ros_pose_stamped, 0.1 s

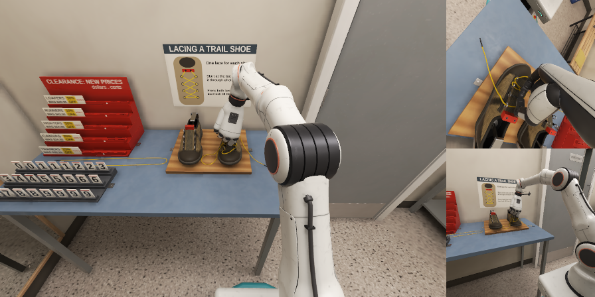R 713 145 107, 59 19 -79, -81 18 -56, 0, tips 24 58 155, 27 75 157, 10 64 89, -14 61 80, -31 59 72. Base. Camera 28 158 587, 78 1 -63, 2 -100 0
pose: {position: {x: 0.7131, y: 0.1454, z: 0.1069}, orientation: {x: -0.626, y: 0.709, z: -0.131, w: 0.297}}
gripper: {position: 0.0000}
thumb: {thumb_x: 0.0244, thumb_y: 0.0577, thumb_z: 0.1549}
index: {index_x: 0.0267, index_y: 0.0750, index_z: 0.1568}
middle: {middle_x: 0.0096, middle_y: 0.0643, middle_z: 0.0887}
ring: {ring_x: -0.0142, ring_y: 0.0608, ring_z: 0.0798}
little: {little_x: -0.0313, little_y: 0.0591, little_z: 0.0720}
base: {forward: 0.0000, left: 0.0000, turn_left: 0.000}

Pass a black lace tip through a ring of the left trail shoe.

pose: {position: {x: 0.7131, y: 0.1421, z: 0.1059}, orientation: {x: -0.626, y: 0.709, z: -0.131, w: 0.298}}
thumb: {thumb_x: 0.0276, thumb_y: 0.0772, thumb_z: 0.1436}
index: {index_x: 0.0306, index_y: 0.0566, index_z: 0.1448}
middle: {middle_x: 0.0096, middle_y: 0.0637, middle_z: 0.0893}
ring: {ring_x: -0.0146, ring_y: 0.0608, ring_z: 0.0799}
little: {little_x: -0.0302, little_y: 0.0591, little_z: 0.0726}
